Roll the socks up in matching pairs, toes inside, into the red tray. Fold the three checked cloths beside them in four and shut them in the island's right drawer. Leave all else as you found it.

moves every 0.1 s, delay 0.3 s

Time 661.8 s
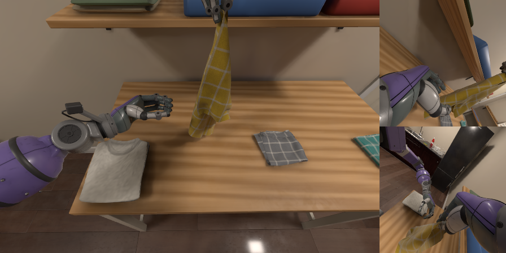C552 R514524335500600500400500500000t513543623i522548625m502548626r488547622e586504290 L485575325600500497497483402037t515479624i521427625m504427625r487426622e388570245 E500552

hold
hold
hold
hold
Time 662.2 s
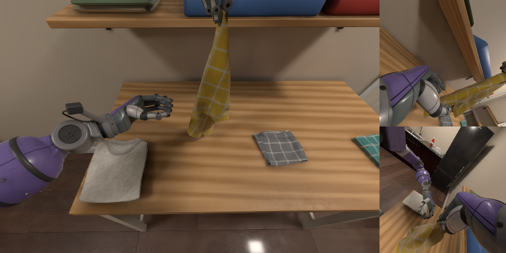C552 R514524335500600500400500500000t513543623i522548625m502548626r488547622e586504290 L485575325600500497497483402037t515479624i521427625m504427625r487426622e388570245 E500552

hold
hold
hold
hold
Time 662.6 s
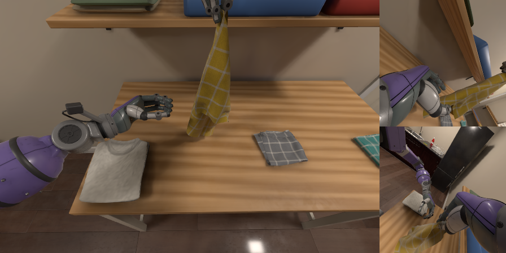C552 R514524335500600500400500500000t513543623i522548625m502548626r488547622e586504290 L485575325600500497497483402037t515479624i521427625m504427625r487426622e388570245 E500552

hold
hold
hold
hold
